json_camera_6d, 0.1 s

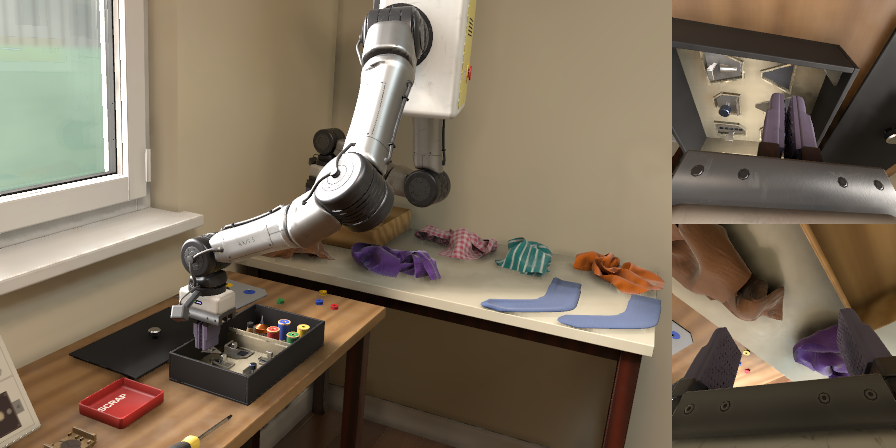R -30 -72 1952, -7 96 26, 79 -11 60, 94. L -246 222 1266, -6 96 26, -88 -17 44, 5. Base. Camera 638, 6 -96 -26
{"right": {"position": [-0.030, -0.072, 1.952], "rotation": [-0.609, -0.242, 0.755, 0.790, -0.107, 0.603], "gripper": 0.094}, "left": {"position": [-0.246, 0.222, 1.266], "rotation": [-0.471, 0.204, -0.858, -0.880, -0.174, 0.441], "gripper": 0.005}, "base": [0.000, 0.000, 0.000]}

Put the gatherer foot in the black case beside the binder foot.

{"right": {"position": [-0.030, -0.071, 1.953], "rotation": [-0.609, -0.242, 0.755, 0.790, -0.107, 0.603], "gripper": 0.094}, "left": {"position": [-0.253, 0.241, 1.265], "rotation": [-0.439, 0.206, -0.874, -0.896, -0.174, 0.409], "gripper": 0.000}, "base": [0.000, 0.000, 0.000]}
